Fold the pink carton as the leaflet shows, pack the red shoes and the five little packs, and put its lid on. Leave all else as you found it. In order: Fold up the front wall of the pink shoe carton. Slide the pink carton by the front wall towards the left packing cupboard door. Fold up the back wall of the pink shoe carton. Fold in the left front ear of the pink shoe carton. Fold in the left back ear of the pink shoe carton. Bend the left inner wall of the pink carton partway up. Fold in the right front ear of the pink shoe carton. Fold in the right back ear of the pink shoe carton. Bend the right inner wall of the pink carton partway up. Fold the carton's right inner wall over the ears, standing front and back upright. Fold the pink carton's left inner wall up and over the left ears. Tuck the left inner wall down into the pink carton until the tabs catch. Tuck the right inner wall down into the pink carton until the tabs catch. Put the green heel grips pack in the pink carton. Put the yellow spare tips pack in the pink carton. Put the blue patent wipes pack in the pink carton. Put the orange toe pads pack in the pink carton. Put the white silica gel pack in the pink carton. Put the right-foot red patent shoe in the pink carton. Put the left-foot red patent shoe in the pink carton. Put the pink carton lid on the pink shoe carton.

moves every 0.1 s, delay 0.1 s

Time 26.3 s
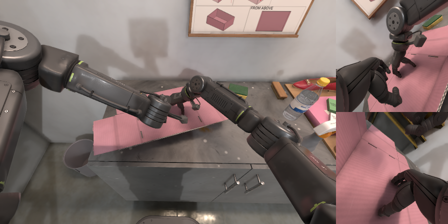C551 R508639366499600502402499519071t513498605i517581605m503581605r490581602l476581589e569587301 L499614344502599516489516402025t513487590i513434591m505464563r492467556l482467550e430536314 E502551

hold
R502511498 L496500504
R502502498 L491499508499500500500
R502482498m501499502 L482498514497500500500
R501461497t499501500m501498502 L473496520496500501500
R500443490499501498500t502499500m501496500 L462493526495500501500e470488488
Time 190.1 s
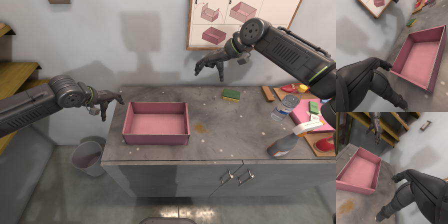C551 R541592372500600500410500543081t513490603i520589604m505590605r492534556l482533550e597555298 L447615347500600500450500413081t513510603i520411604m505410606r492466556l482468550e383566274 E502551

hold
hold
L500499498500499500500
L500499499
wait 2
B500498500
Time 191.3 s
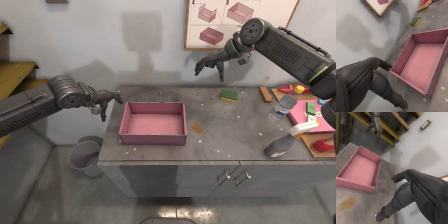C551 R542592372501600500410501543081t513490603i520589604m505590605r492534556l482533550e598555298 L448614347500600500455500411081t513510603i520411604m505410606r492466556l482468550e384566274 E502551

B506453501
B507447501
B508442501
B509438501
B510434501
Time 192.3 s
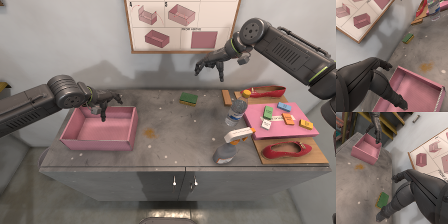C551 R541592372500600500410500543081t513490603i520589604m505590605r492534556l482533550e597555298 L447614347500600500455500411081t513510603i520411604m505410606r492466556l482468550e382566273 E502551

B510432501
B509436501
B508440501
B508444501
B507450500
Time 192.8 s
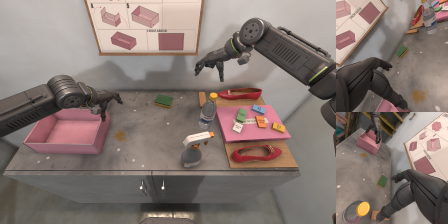C551 R541593372500600500410500543081t513490603i520589604m505590605r492534556l482533550e596555298 L447614347500600500455500411081t513510603i520411604m505410606r492466556l482468550e381566273 E502551

B506457500
B505464500
B504471501
B503478501
B502487500
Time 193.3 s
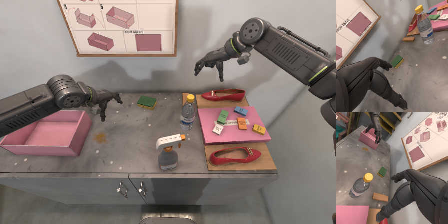C551 R541593372500600500410500543081t513490603i520589604m505590605r492534556l482533550e596555298 L446614347500600500455500411081t513510603i520411604m505410606r492466556l482468550e381566273 E502551

B501493499
B502489492
B504477483
B505467476
B504467477
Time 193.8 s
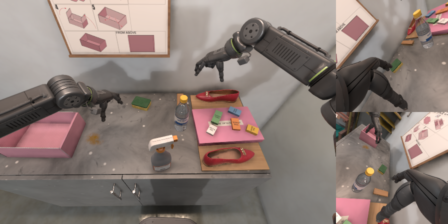C551 R542592372501600500410501543081t513490603i520589604m505590605r492534556l482533550e600555299 L448614347501600500455501411081t513510603i520411604m505410606r492466556l482468550e385566274 E502551

B503478485
hold
R488496496501500499500
hold
hold
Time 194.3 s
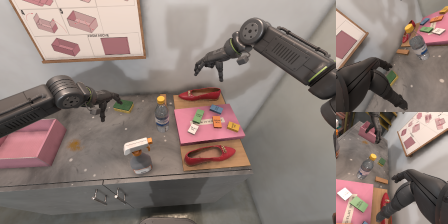C551 R540592372500600500410500543081t513490603i520589604m505590605r492534556l482533550e594555298 L445614347499600500455500411081t513510603i520411604m505410606r492466556l482468550e380566273 E502551

hold
hold
hold
hold
hold
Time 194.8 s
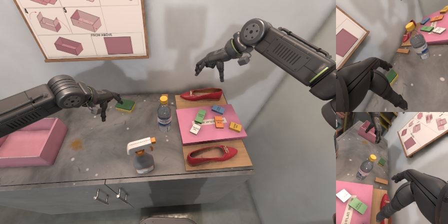C551 R541593372500600500410500543081t513490603i520589604m505590605r492534556l482533550e596555298 L447614347500600500455500411081t513510603i520411604m505410606r492466556l482468550e381566273 E502551

hold
hold
hold
R502505498t500503501i500497501m500497500
R501512497t500508501i500491501m500491500
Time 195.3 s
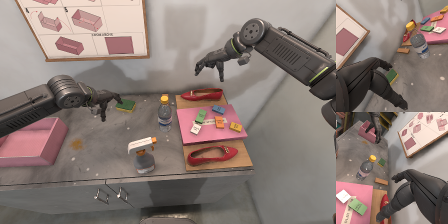C551 R541593372500600501410500543081t513490603i520589604m505590605r492534556l482533550e597555298 L447614347500600500455500411081t513510603i520411604m505410606r492466556l482468550e382566273 E502551

R501526496t500512501i500488501m500488500
R502539494t500512500i500489500m500489500
R503555493t500506500i500497500m500497500
R504566492t500513500i500495500m500493499r500500499l500500499
R504573491t500504500i500499500m500498500r500501500l501500500e497532494
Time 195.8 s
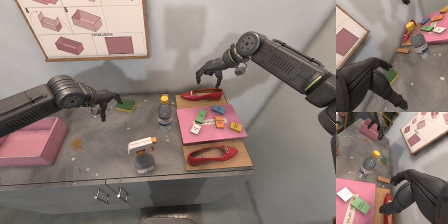C551 R542603371500600500410500543061t513503604i520576606m505577605r492534556l482533550e598561297 L447614347500600500455500411081t513510603i520411604m505410606r492466556l482468550e382566273 E502551

R504575490i500497500m500495500r500501500e495532494
R503571491500501500500t500510499i500495500m500494500e492530496
R502563492t500498500i500498500m500498500r500499500
R501548495r500499500
R501533497500500500500
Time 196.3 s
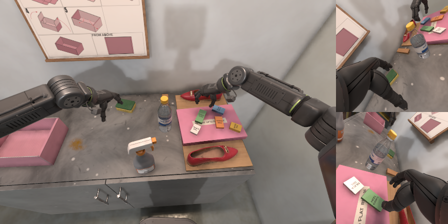C551 R543631368500600500410500543045t513513604i520571606m505570605r492534556l483533550e596572294 L447614347500600500455500411081t513510603i520411604m505410606r492466556l482468550e382566273 E502551

R501519498
hold
hold
hold
hold
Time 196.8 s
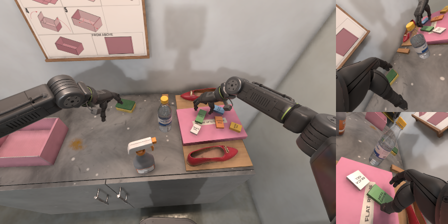C551 R543639367500600500410500543052t513507605i520572606m505572605r492533556l483533550e594577294 L447614347500600500455500411081t513510603i520411604m505410606r492466556l482468550e382566273 E502551

hold
hold
R500498499
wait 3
R501504499
R501511499
R501522499
R500530499
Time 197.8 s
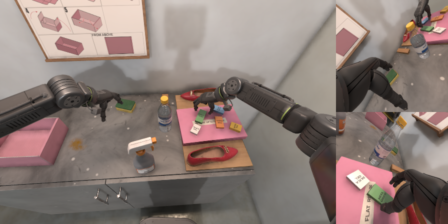C551 R543640368500600500410500543052t513507605i520572606m505572605r492533556l483533550e594577294 L447614347500600500455500411081t513510603i520411604m505410606r492466556l482468550e382566274 E502551

R500530499
R500524499
R500515499
hold
hold
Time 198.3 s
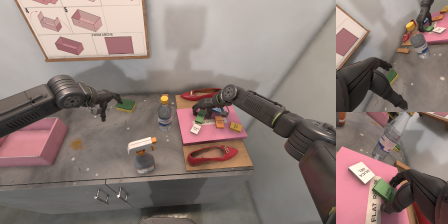C551 R543650368500600500410500543052t513507605i520572606m505572605r492533556l483533550e589582294 L447614347500600500455500411081t513510603i520411604m505410606r492466556l482468550e382566273 E502551

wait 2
Rt500502500i500498500m500497500
Rt500505500i500496500m500495500 L500499498
hold
Rt500505500i500496500m500495500
R501500498t500504500i500495500m500495500
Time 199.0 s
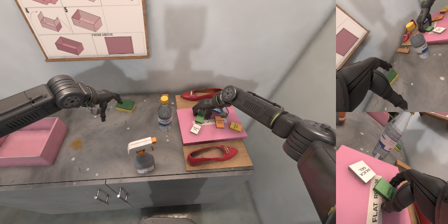C551 R543651368500600500410500543046t513510605i520569606m505568605r492533556l483533550e589583294 L447614347500600500455500411081t513510603i520411604m505410606r492466556l482468550e382566273 E502551

Rt500504500i500495500m500495500
Rt499504500i500495500m500495500
R501499499t499504500i500494500m500495500
R501494499t500504500i500494500m500495500 L501500499
R501487499t500499500i500493500m500500499
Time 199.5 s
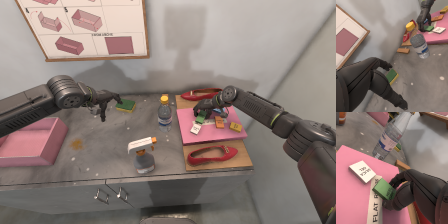C551 R543651368500600500410500543035t513515605i520563606m505561605r492533556l483533550e589583294 L447614347500600500455500411081t513510603i520411604m505410606r492466556l482468550e382566273 E502551

R500473499t500503499i500498499m500499499
R500459499t500508499i500497499m500497499r500500499l500500499e515478501
R500444499500502500500t501515498i499496499m500495499r500500497l500500498
R501433499500505500500t501514498i499494499m500494499
R501425498500508500500m500493498l500500498
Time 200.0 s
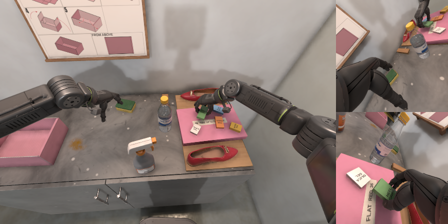C551 R543641368500600500410500544032t512516605i520560606m505560605r492533555l483533549e594577294 L447614347500600500455500411081t513510603i520411604m505410606r492466556l482468550e382566273 E502551

R501422498500509500500i499492498r500500498l500500498
R501421498500510500500r500500498e517462499
R501422498500510500500t501513497r500500498l500500498e513463500
R500428498500509501500e509466501
R501437498499508501500i500494499r500500498l500501498e506471500
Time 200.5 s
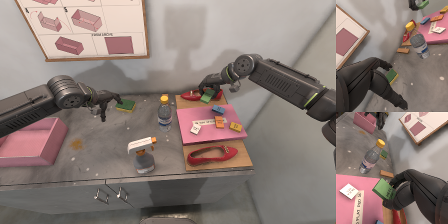C551 R543611368500600501416500554031t512516605i520560605m505560605r492533551l482533546e602563293 L447614347500600500455500411081t513510603i520411604m505410606r492466556l482468550e382566273 E502551

R500452499499506500500
R501466499500505500500
R501480499500503500500r500501498l500501498
hold
hold
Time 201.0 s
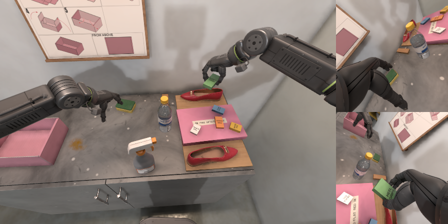C551 R544594368500600500421500561031t512516604i520560605m506560605r492533549l482534544e604555293 L447614347500600500455500411081t513510603i520411604m505410606r492466556l482468550e382566273 E502551

hold
Rt502513498r499501499
hold
B500501501
B499506507
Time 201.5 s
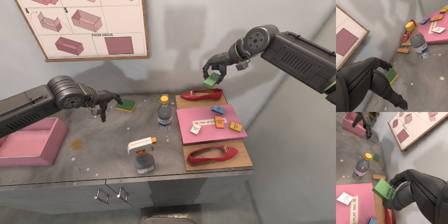C551 R544593368500600500421500561031t513516605i520560605m506560605r491535547l482535543e604555293 L447614347500600500455500411081t513510603i520411604m505410606r492466556l482468550e382566273 E502551

B496517519
B492529533
B489540545
B487549556
B485556563
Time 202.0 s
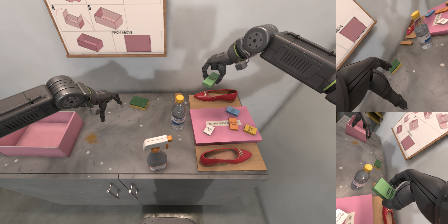C551 R543593367499600500421499561031t513516605i520560605m506560605r491535547l482535543e601555292 L446614346499600500455500411081t513510603i520411604m505410606r492466556l482468550e380566272 E502551

B483559568
B483560569
B483558567
B485554562
B487548555
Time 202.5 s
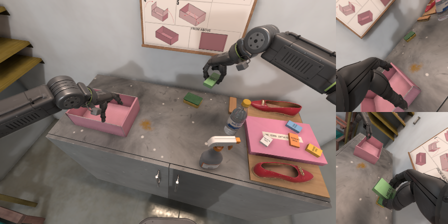C551 R544593367500600500421500561031t513516605i520560605m506560605r491535547l482535543e604555292 L447614346500600500455500411081t513510603i520411604m505410606r492466556l482468550e383566273 E502551

B490539545
B492528532
B496516518
B501508510
B510510518
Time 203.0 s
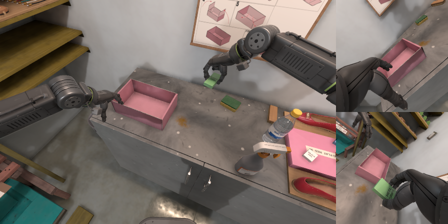C551 R545592368500600500421500561031t513516605i520560605m506560605r491535547l482535543e606555293 L448614347501600500455500411081t513510603i520411604m505410606r492466556l482468550e385566274 E502551

B521521535
B531533551
B535539558
B533537556
B526529544
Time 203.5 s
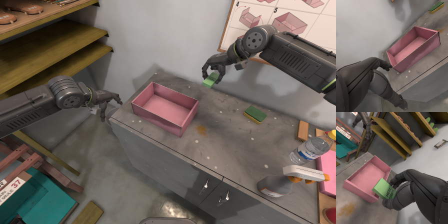C551 R543593368500600500421500561031t513516605i520560605m506560605r491535547l482535543e602555293 L446614347500600500455500411081t513510603i520411604m505410606r492466556l482468550e381566273 E502551

B515517526
hold
hold
Rt500513498i499494499r500501500 L504498498
hold
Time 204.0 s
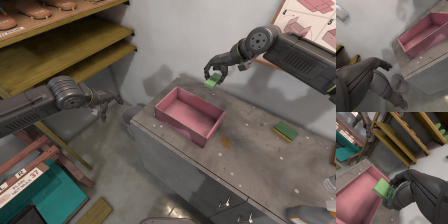C551 R545592367500600500421500561031t513516605i520560605m506560605r491535547l482535543e605555292 L448614346500600500455500411081t513510603i520411604m505410606r492466556l482468550e382566273 E502551

hold
hold
hold
hold
hold
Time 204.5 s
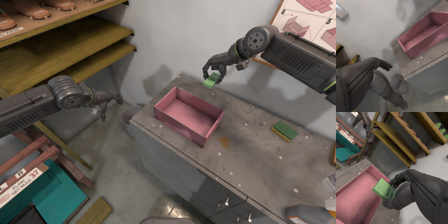C551 R544593367500600500421500561031t513516605i520560606m506560605r491536547l482535543e604555292 L447614346500600500455500411081t513510603i520411604m505410606r492466556l482468550e383566273 E502551

hold
hold
hold
hold
hold
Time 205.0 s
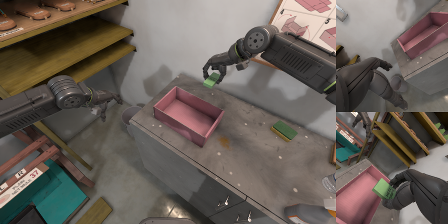C551 R544593368500600500421500561031t513516605i520560606m506560605r491536547l482535543e604555293 L447614347500600500455500411081t513510603i520411604m505410606r492466556l482468550e382566273 E502551

R501504498
R501510499
R501522499
R501533499
R501547498
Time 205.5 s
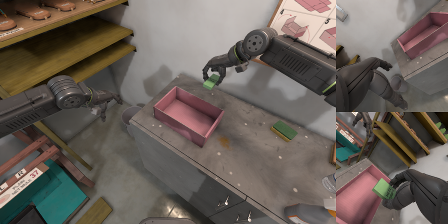C551 R544595368500600500421500561031t513516605i520560606m506560605r491536547l482535543e604556293 L447614347500600500455500411081t513510603i520411604m505410606r492466556l482468550e382566273 E502551

R502558498
R502566498
R502570498e492529498
R502572498e489529500
R501572498
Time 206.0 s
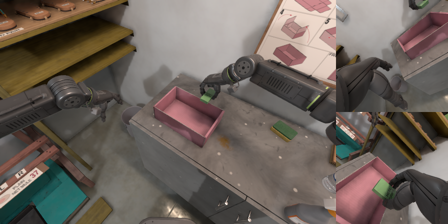C551 R544617368500600500421500561031t513516605i520560606m506560605r491536547l482535543e602566292 L447614347500600500455500411081t513510603i520411604m505410606r492466556l482468550e382566273 E502551

R501572498
R501570498
R501564498
R501557498
R500545498
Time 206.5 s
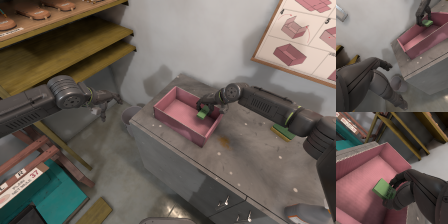C551 R545644368500600500421500561031t513516605i520560606m506560605r491536547l482535543e596578292 L447614347500600500455500411081t513510603i520411604m505410606r492466556l482468550e382566273 E502551

R500535498
R500526498
R500518499
R500511499
hold
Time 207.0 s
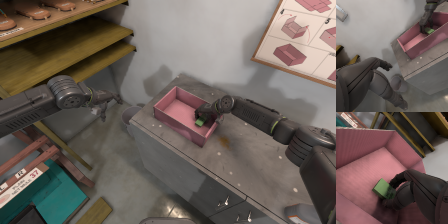C551 R545658367500600500421500561031t513516605i520560606m506560605r491536547l482535543e590586291 L447614347500600500455500411081t513510603i520411604m505410606r492466556l482468550e382566273 E502551

hold
hold
hold
Rt501510498i499495499m500494498 L501496503500499500500
Rt500503500i500498500m500498500 L501491509500497500500
Rt500499500i500501500m500501500 L501483519500494500500
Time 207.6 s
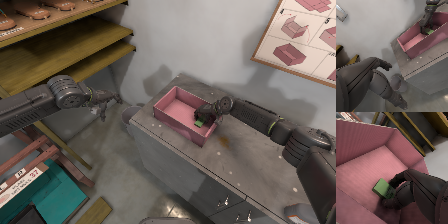C551 R545660367500600500421500561031t513516605i520560606m506560605r491536547l482535543e589586292 L447614347500600500455500411081t513510603i520411604m505410606r492466556l482468550e382566273 E502551

R501498499t500499500i500502500m500502500 L501474529500491500500
R501494499t500499500i500502500m500502500 L502465541500488500500
R501487499t500498500i500503500m500502500 L502459548500486500500
R501473499t500495500i500506500m500505500r500499501l500500501e512484502 L502458549501485500500
R500459499t500492500i500510500m500510500r500498503e517476502 L502460545501486500500
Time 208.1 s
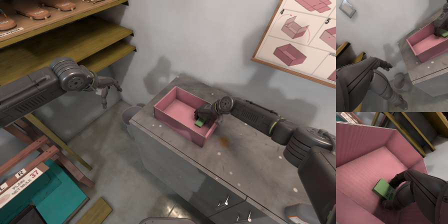C551 R545659367500600500421500561036t513514605i520562606m506562605r491536547l482535543e590586291 L447604359500600499466499406081t513510603i520411604m505410606r492466556l482468550e387566282 E502551

R500443499r500499505l500498504e522469502 L502469534501489501500
R498433498t500496500l500499503e522466502 L501477524501492501500
R492429497500501500500r500500502l501499505
R486432497500503500500r500500502 L500493506
R481444497500509500500t500501500l501499502
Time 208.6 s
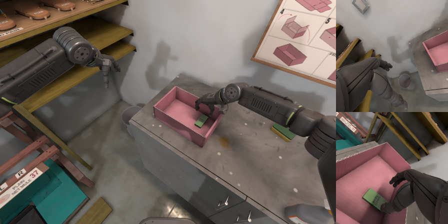C551 R544639367500600500421500561053t513506605i520572606m506572605r491534552l482534547e598574292 L447593372500600500479500402081t513510603i520411604m505410606r492466556l482468550e395563292 E502551

R479458497499515500500r500500502l500500501
R477468497500519500500r500500502l500500501 L500499499
R474473497500521500500l500500501
R470474498500522501500
R468474498500522501500r500500501
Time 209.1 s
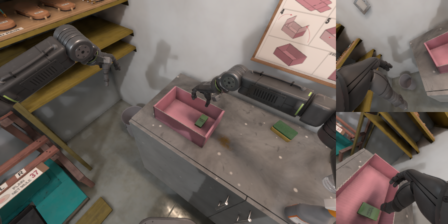C551 R536622367501600500433500574053t513507605i520572606m506572605r492534555l482533550e600566293 L448592373500600500480500402081t513510603i520411604m505410606r492466556l482468550e396563292 E502551

R466474497500522501500
R466474497501522500500e478489517
R466474497501522500500
R466474497501522500500
R466474497500522500500
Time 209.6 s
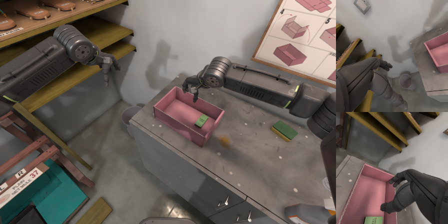C551 R524612366500600500458500591053t513507605i520572606m506572605r492534555l482533550e593563299 L448593373500600500480500402081t513510603i520411604m505410606r492466556l482468550e396563292 E502551

R466474497500522500500
R466474497500522500500e463482519
R467474497500522500500e461470519
R467474497501522500500e458462518
R468474497501522500500e457459515 Le501500501
